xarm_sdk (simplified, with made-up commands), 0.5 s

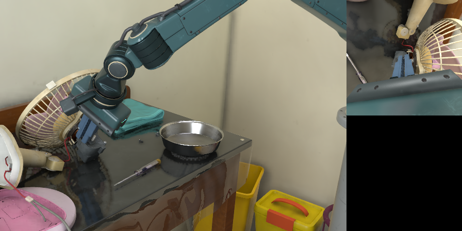R 645 38 74, 37 -44 -82, 76 -36 53, 5. Camera 537 856 426, -8 -93 -35, -100 7 4
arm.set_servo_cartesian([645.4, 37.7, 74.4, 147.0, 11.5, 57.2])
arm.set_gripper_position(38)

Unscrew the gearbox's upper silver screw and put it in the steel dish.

arm.set_servo_cartesian([646.2, 37.5, 75.0, 145.3, 3.6, 45.3])
arm.set_gripper_position(54)
